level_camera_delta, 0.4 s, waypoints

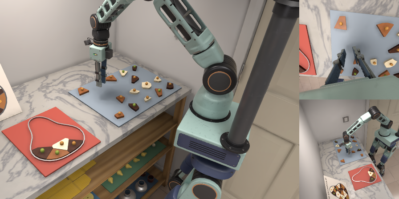R -169 619 1029, 0 100 -1, 34 1 94, 28. Base. Camera 719, 5 56 82, 100 -10 0

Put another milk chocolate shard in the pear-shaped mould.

R522519654500474500500
